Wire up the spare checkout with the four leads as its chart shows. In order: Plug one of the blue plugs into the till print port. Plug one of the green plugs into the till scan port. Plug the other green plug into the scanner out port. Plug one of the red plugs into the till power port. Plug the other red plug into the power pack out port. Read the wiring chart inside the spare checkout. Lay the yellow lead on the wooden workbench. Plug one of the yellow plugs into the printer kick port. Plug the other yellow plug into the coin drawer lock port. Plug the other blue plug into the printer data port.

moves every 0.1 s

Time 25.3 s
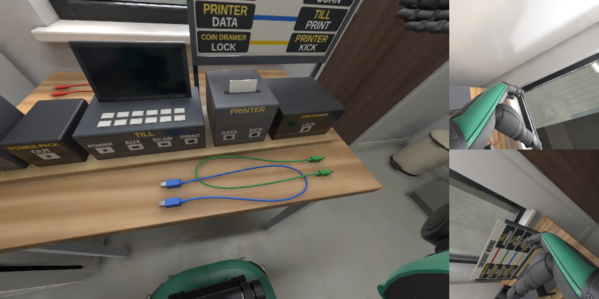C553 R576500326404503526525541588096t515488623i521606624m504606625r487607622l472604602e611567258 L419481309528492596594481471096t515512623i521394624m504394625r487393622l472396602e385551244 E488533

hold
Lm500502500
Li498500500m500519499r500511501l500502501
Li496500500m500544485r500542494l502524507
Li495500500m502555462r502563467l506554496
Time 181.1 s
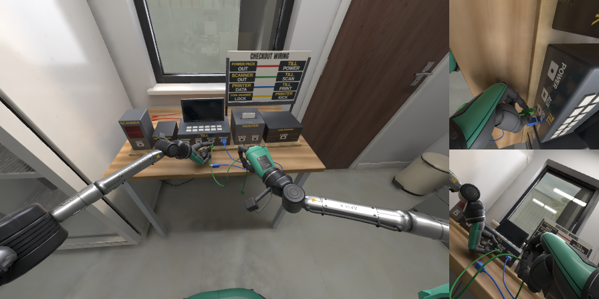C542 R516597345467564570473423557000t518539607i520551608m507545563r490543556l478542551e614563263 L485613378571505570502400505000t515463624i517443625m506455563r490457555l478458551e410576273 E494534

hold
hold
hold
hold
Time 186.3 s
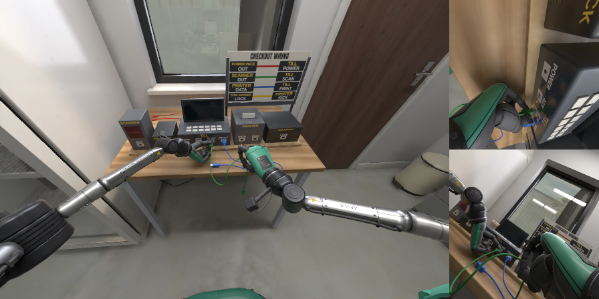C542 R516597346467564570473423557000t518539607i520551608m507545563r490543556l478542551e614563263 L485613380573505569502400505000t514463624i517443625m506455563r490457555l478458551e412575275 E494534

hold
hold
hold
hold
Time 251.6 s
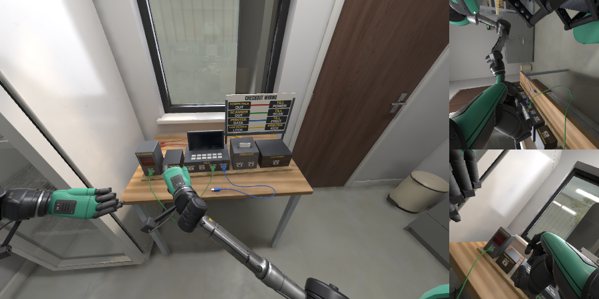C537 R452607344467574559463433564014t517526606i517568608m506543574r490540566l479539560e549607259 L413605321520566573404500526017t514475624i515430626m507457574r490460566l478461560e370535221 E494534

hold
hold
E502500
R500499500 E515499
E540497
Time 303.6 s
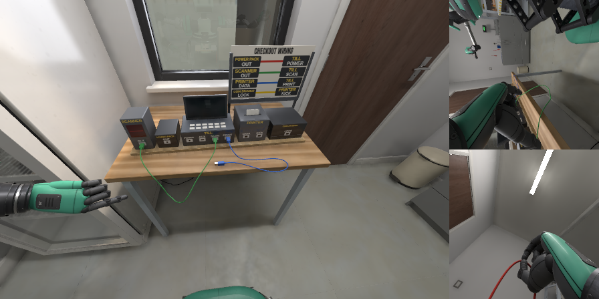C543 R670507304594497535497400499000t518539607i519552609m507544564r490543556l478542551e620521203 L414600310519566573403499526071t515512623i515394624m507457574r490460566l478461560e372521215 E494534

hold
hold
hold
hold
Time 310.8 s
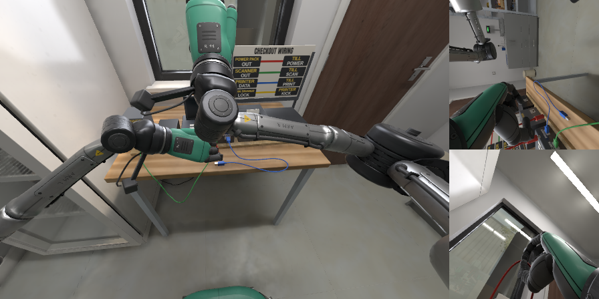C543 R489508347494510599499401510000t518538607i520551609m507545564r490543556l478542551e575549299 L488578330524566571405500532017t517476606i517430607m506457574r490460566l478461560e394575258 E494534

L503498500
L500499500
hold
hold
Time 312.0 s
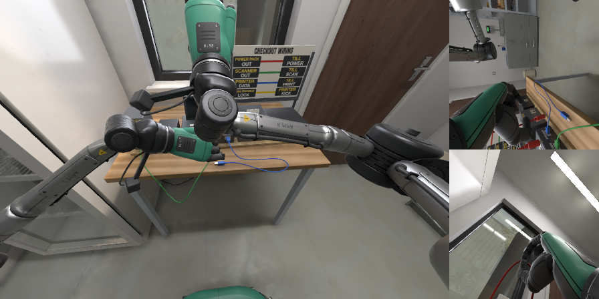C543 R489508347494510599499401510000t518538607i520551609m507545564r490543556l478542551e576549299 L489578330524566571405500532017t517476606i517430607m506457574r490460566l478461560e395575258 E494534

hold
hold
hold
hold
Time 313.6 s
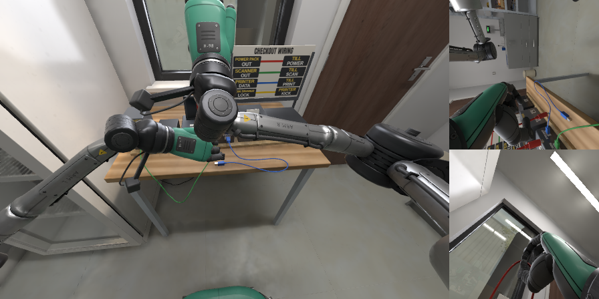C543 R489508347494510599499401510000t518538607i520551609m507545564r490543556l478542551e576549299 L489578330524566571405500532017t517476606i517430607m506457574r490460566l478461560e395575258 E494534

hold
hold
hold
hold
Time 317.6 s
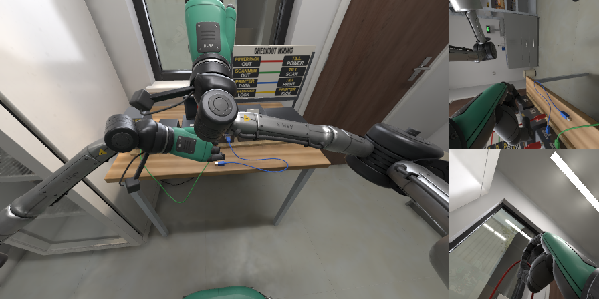C543 R489508347494510599499401510000t518538607i520551609m507545564r490543556l478542551e576549299 L489578330524566571405500532017t517476606i517430607m506457574r490460566l478461560e395575258 E494534

hold
hold
hold
hold
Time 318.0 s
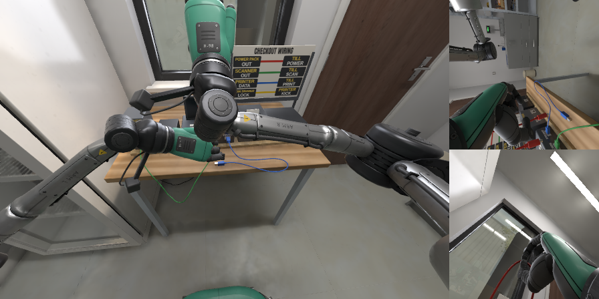C543 R489508347494510599499401510000t518538607i520551609m507545564r490543556l478542551e576549299 L489578330524566571405500532017t517476606i517430607m506457574r490460566l478461560e395575258 E494534

hold
hold
hold
hold
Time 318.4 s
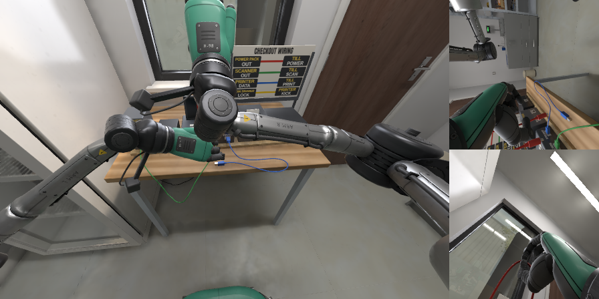C543 R489508347494510599499401510000t518538607i520551609m507545564r490543556l478542551e576549299 L489578330524566571405500532017t517476606i517430607m506457574r490460566l478461560e395575258 E494534

hold
hold
hold
hold
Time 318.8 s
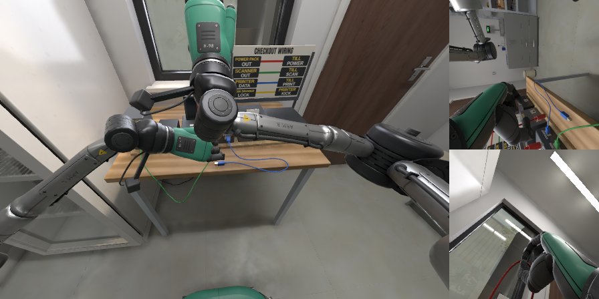C543 R489508347494510599499401510000t518538607i520551609m507545564r490543556l478542551e576549299 L489578330524566571405500532017t517476606i517430607m506457574r490460566l478461560e395575258 E494534

hold
hold
hold
hold
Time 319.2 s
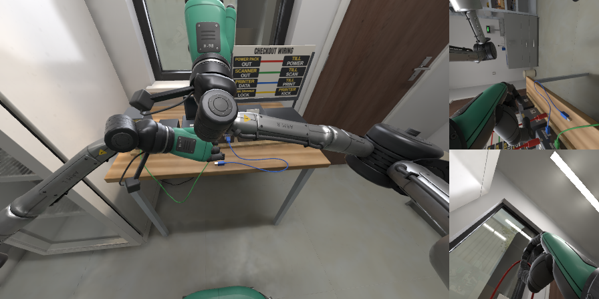C543 R489508347494510599499401510000t518538607i520551609m507545564r490543556l478542551e576549299 L489578330524566571405500532017t517476606i517430607m506457574r490460566l478461560e395575258 E494534

hold
hold
hold
hold
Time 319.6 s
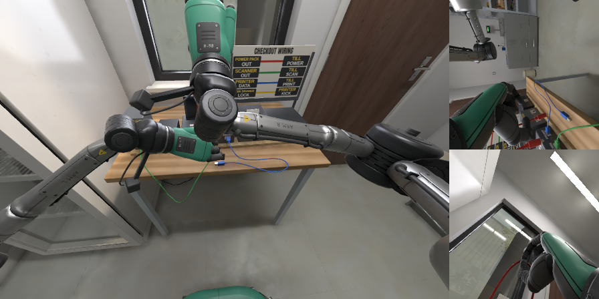C543 R489508347494510599499401510000t518538607i520551609m507545564r490543556l478542551e576549299 L489578330524566571405500532017t517476606i517430607m506457574r490460566l478461560e395575258 E494534

hold
hold
hold
hold
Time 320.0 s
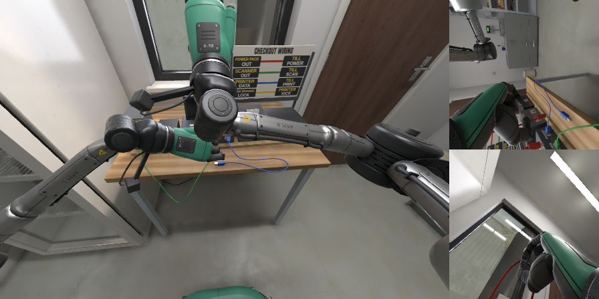C543 R489508347494510599499401510000t518538607i520551609m507545564r490543556l478542551e576549299 L489578330524566571405500532017t517476606i517430607m506457574r490460566l478461560e395575258 E494534

hold
hold
hold
hold
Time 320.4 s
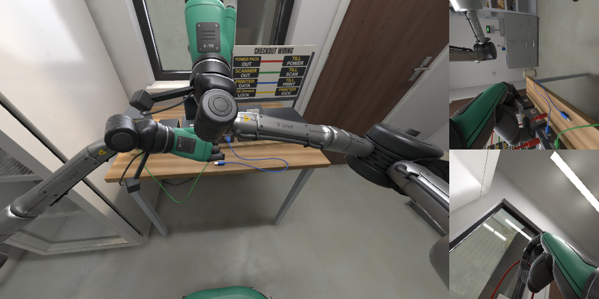C543 R489508347494510599499401510000t518538607i520551609m507545564r490543556l478542551e576549299 L489578330524566571405500532017t517476606i517430607m506457574r490460566l478461560e395575258 E494534

hold
hold
L501512504502501503500
L503524508503501507500
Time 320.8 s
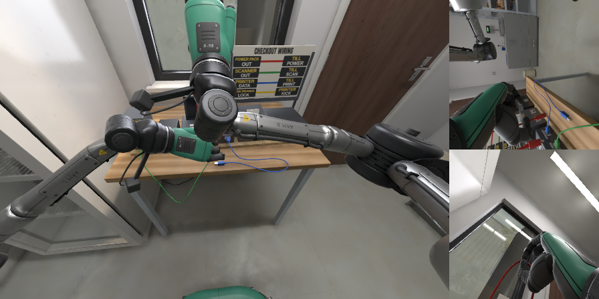C543 R489508347494510599499401510000t518538607i520551609m507545564r490543556l478542551e576549299 L489579331524565572405499532017t517476606i517430607m506457574r490460566l478461560e395575258 E494534

L504532511503500509500
L505529512503499509500
L505522513502500507500
L506514514501500504500
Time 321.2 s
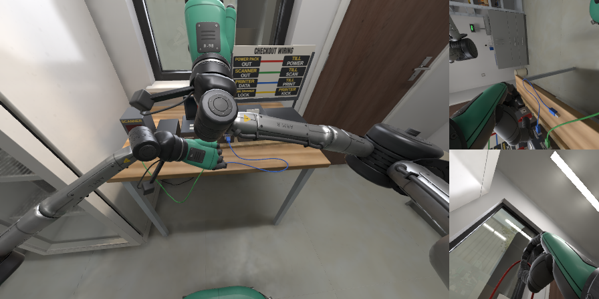C543 R489508347494510599499401510000t518538607i520551609m507545564r490543556l478542551e575549299 L491590336516565574406487532017t517476606i517430607m506457574r490460566l478461560e399578260 E494534

L506507516
L506504515
L503501510
hold
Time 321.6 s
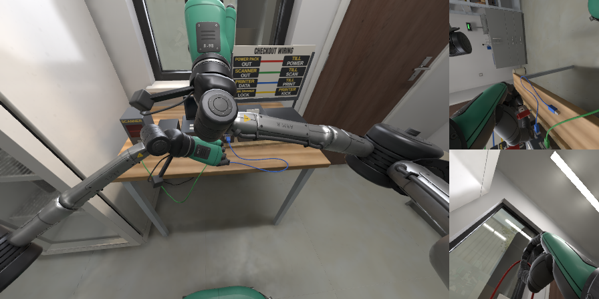C543 R489508347494510599499401510000t518538607i520551609m507545564r490543556l478542551e575549299 L493593341515565574406486532017t517476606i517430607m506457574r490460566l478461560e403578264 E494534

hold
hold
L500499500
hold
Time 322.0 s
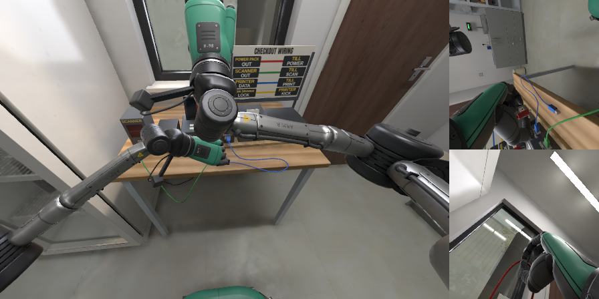C543 R489508347494510599499401510000t518538607i520551609m507545564r490543556l478542551e576549299 L493593342515565574406486532017t517476606i517430607m506457574r490460566l478461560e403578264 E494534

hold
hold
hold
hold
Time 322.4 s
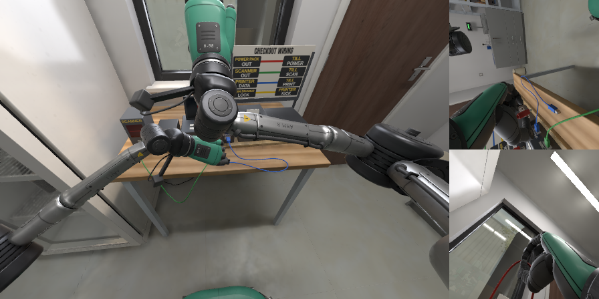C543 R489508347494510599499401510000t518538607i520551609m507545564r490543556l478542551e576549299 L493593342515565574406486532017t517476606i517430607m506457574r490460566l478461560e403578264 E494534

hold
hold
hold
hold
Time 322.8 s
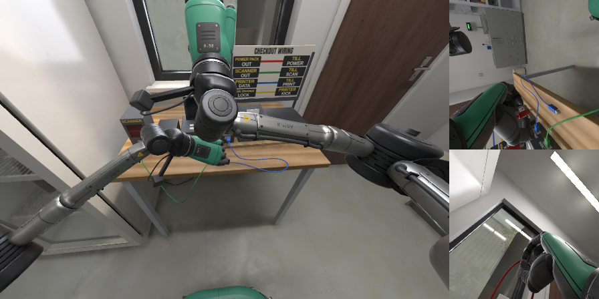C543 R489508347494510599499401510000t518538607i520551609m507545564r490543556l478542551e576549299 L493593342516565574406486532017t517476606i517430607m506457574r490460566l478461560e403578264 E494534

hold
hold
hold
hold
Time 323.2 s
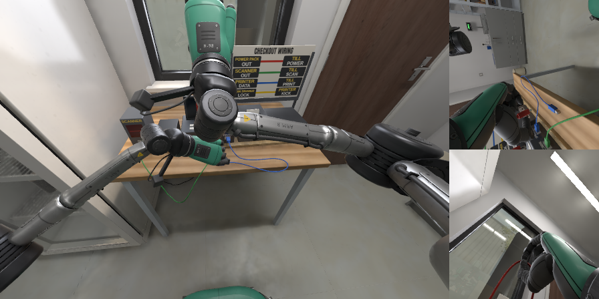C543 R489508347494510599499401510000t518538607i520551609m507545564r490543556l478542551e576549299 L493593342515565574406486532017t517476606i517430607m506457574r490460566l478461560e403578264 E494534

hold
hold
hold
hold
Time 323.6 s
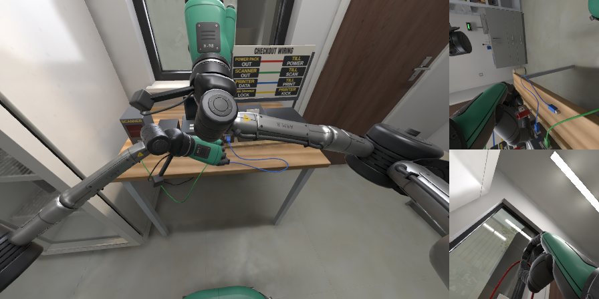C543 R489508347494510599499401510000t518538607i520551609m507545564r490543556l478542551e576549299 L493593342515565574406486532017t517476606i517430607m506457574r490460566l478461560e403578264 E494534

hold
hold
hold
hold
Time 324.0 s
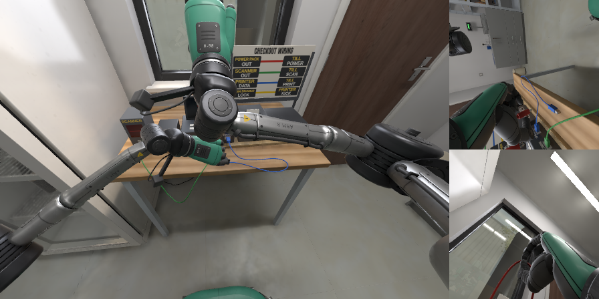C543 R489508347494510599499401510000t518538607i520551609m507545564r490543556l478542551e576549299 L493593342515565574406486532017t517476606i517430607m506457574r490460566l478461560e403578264 E494534

hold
hold
hold
hold
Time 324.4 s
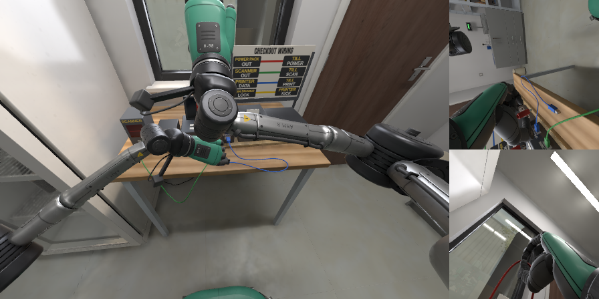C543 R489508347494510599499401510000t518538607i520551609m507545564r490543556l478542551e576549299 L493593342515565574406486532017t517476606i517430607m506457574r490460566l478461560e403578264 E494534

hold
hold
hold
hold
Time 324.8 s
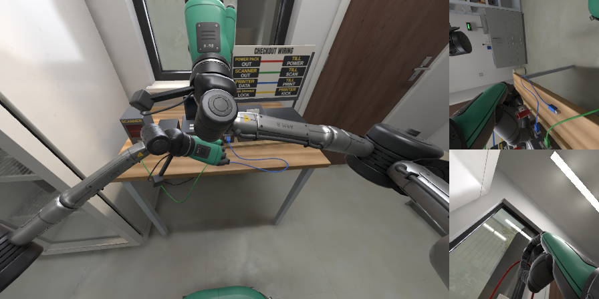C543 R489508347494510599499401510000t518538607i520551609m507545564r490543556l478542551e576549299 L493593342515565574406486532017t517476606i517430607m506457574r490460566l478461560e403578264 E494534

hold
hold
hold
hold
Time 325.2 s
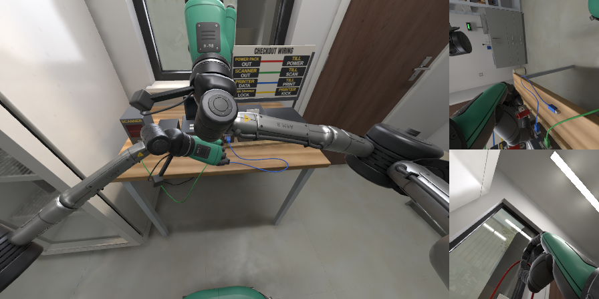C543 R489508347494510599499401510000t518538607i520551609m507545564r490543556l478542551e576549299 L493593342515565574406486532017t517476606i517430607m506457574r490460566l478461560e403578264 E494534

hold
hold
hold
hold
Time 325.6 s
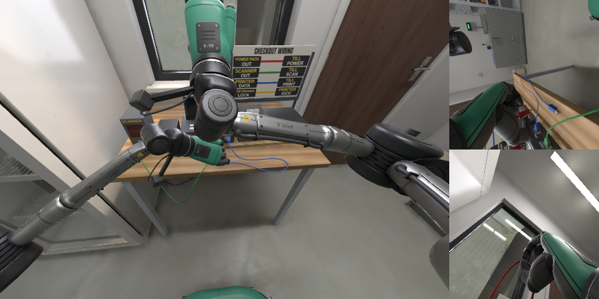C543 R489508347494510599499401510000t518538607i520551609m507545564r490543556l478542551e576549299 L493593342515565574406486532017t517476606i517430607m506457574r490460566l478461560e403578264 E494534

hold
hold
hold
hold
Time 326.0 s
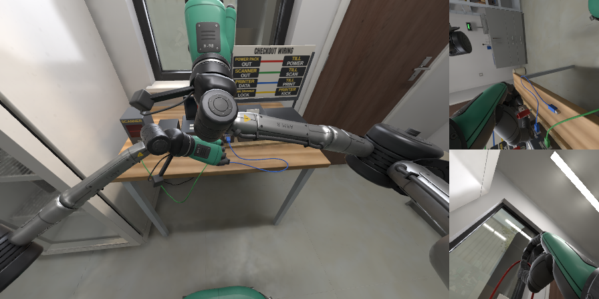C543 R489508347494510599499401510000t518538607i520551609m507545564r490543556l478542551e576549299 L493593342515565574406486532017t517476606i517430607m506457574r490460566l478461560e403578264 E494534

hold
hold
hold
hold
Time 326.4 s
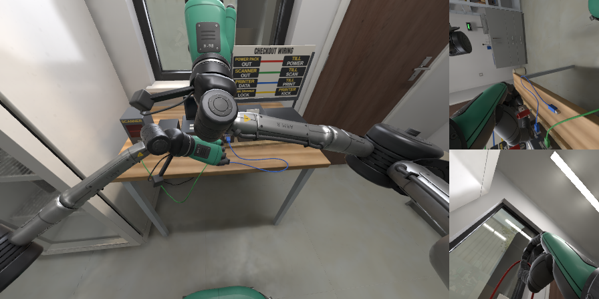C543 R489508347494510599499401510000t518538607i520551609m507545564r490543556l478542551e576549299 L493593342515565574406486532017t517476606i517430607m506457574r490460566l478461560e403578264 E494534

hold
hold
hold
hold
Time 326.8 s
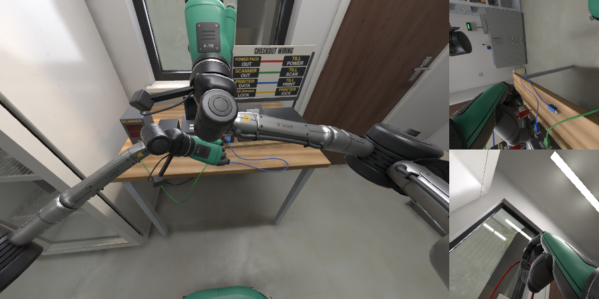C543 R489508347494510599499401510000t518538607i520551609m507545564r490543556l478542551e576549299 L493593342515565574406486532017t517476606i517430607m506457574r490460566l478461560e403578264 E494534

hold
hold
hold
hold
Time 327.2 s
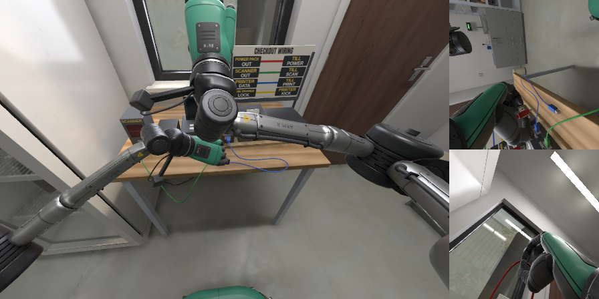C543 R489508347494510599499401510000t518538607i520551609m507545564r490543556l478542551e576549299 L493593342515565574406486532017t517476606i517430607m506457574r490460566l478461560e403578264 E494534

hold
hold
hold
hold
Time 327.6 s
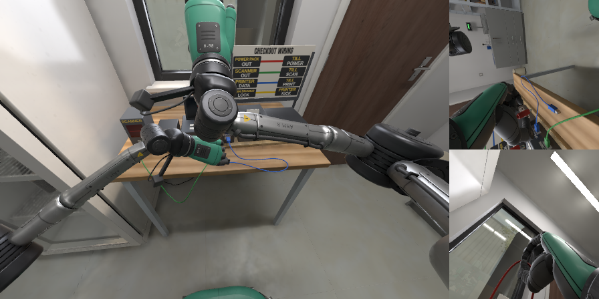C543 R489508347494510599499401510000t518538607i520551609m507545564r490543556l478542551e576549299 L493593342515565574406486532017t517476606i517430607m506457574r490460566l478461560e403578264 E494534

hold
hold
hold
hold
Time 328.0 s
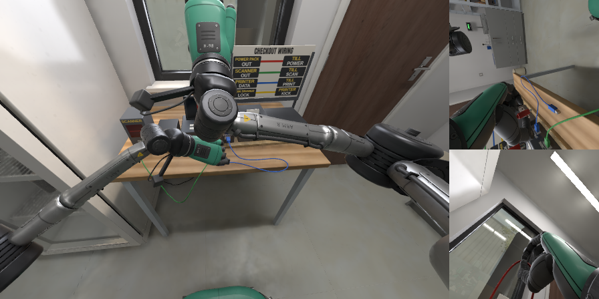C543 R489508347494510599499401510000t518538607i520551609m507545564r490543556l478542551e576549299 L493593342515565574406486532017t517476606i517430607m506457574r490460566l478461560e403578264 E494534

hold
hold
hold
hold
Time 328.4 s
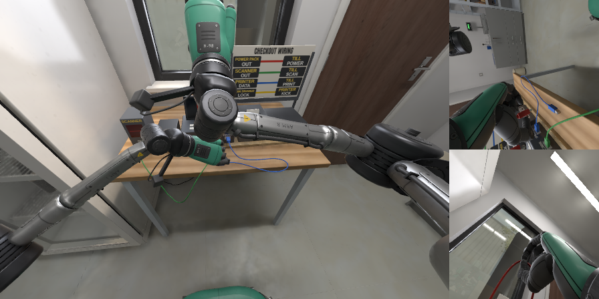C543 R489508347494510599499401510000t518538607i520551609m507545564r490543556l478542551e576549299 L493593342515565574406486532017t517476606i517430607m506457574r490460566l478461560e403578264 E494534

hold
hold
hold
hold
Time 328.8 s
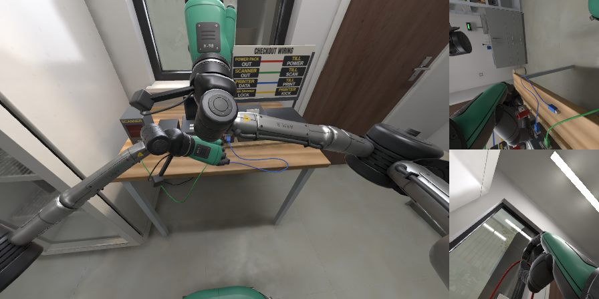C543 R489508347494510599499401510000t518538607i520551609m507545564r490543556l478542551e576549299 L493593342515565574406486532017t517476606i517430607m506457574r490460566l478461560e403578264 E494534

hold
hold
hold
hold
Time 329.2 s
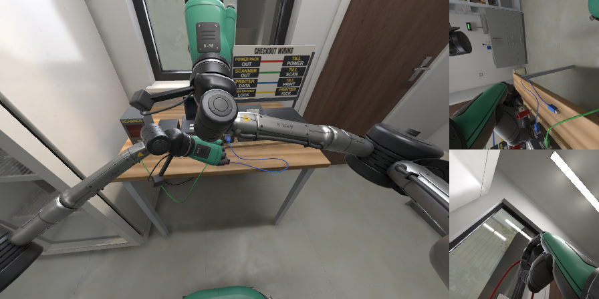C543 R489508347494510599499401510000t518538607i520551609m507545564r490543556l478542551e576549299 L493593342515565574406486532017t517476606i517430607m506457574r490460566l478461560e403578264 E494534

hold
hold
L503500506t500498500i500502500
L505501511t501495500i501504500
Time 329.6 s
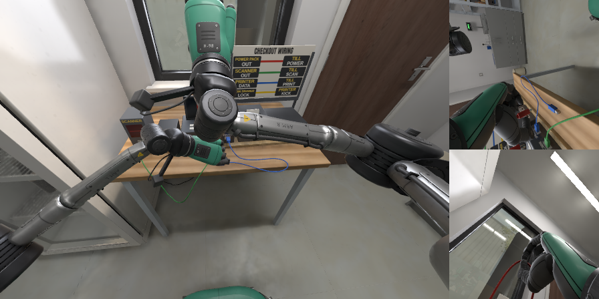C543 R489508347494510599499401510000t518538607i520551609m507545564r490543556l478542551e576549299 L493593342515565574406486532017t517475606i517431607m506457574r490460566l478461560e403578264 E494534

L506501512i501504501
L504501509i500504501
Li500505500
L501500501t500499500i501505500
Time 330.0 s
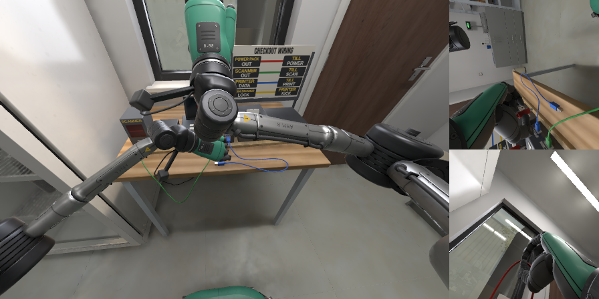C543 R489508347494510599499401510000t518538607i520551609m507545564r490543556l478542551e575549299 L495593346516565574406486532009t518471606i518436608m506457574r490460566l478461560e406578267 E494534

Lt500498500i501505500
Lt500497500i501505500
Lt500496500i500505500
Li500505500
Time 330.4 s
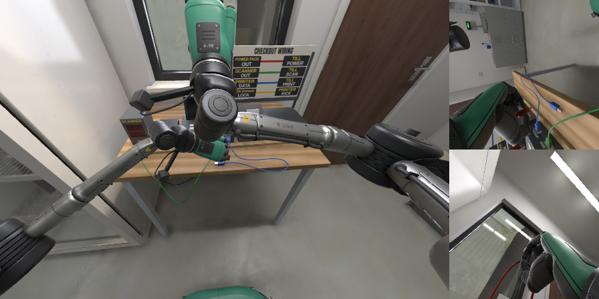C543 R489508347494510599499401510000t518538607i520551609m507545564r490543556l478542551e575549299 L495593346516565574406486532003t518468606i519442608m506457574r490460566l478461560e406578267 E494534

Lt500497500i500505500
Lt500499499i500502499
Lt500496498i501505497m500500498r500500498l501500499
Lt501493496i502507495m500500497r500500497l501500497
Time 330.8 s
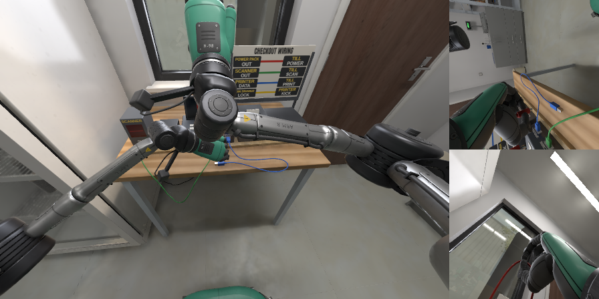C543 R489508347494510599499401510000t518538607i520551609m507545564r490543556l478542551e576549299 L495593346516565574406486532001t518467607i518444609m506457574r490460566l479461559e406578267 E494534

Lm500500497
Lt500494497i501507496m500500497r500500497l501500497
Lt500496498i500505497m500500497r500500497
Lt500497498i500504498m500500497l500500498
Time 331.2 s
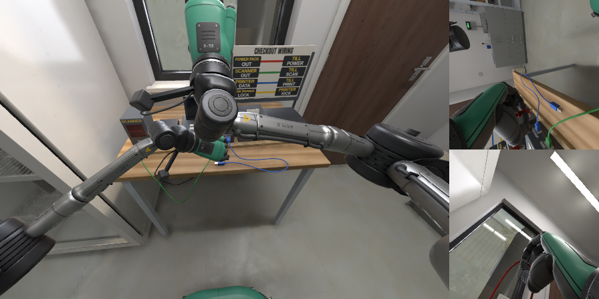C543 R489508347494510599499401510000t518538607i520551609m507545564r490543556l478542551e576549299 L495593346515565574406486532001t518466607i518444609m506457570r490460562l479461556e406578267 E494534

Lm500500497r500500497l500499498
Lr500499498
Ll500499499
hold
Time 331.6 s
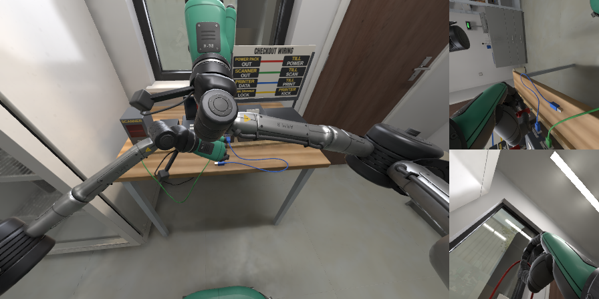C543 R489508347494510599499401510000t518538607i520551609m507545564r490543556l478542551e576549299 L495593346515565574406486532001t518466607i518444609m507457567r490459560l479460554e406578267 E494534

hold
hold
hold
hold
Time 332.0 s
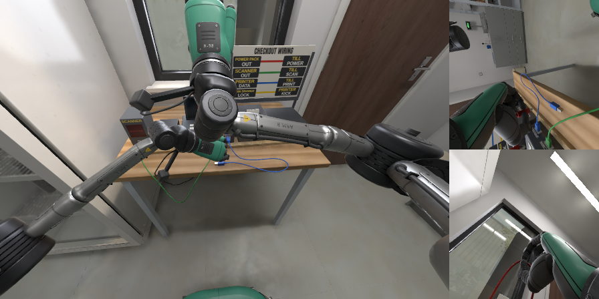C543 R489508347494510599499401510000t518538607i520551609m507545564r490543556l478542551e576549299 L495593346515565574406486532001t518466607i518444609m506457567r490459560l479460554e406578267 E494534

hold
hold
R502500500 L499499498501501501500
R506502500 L498499495501502502500
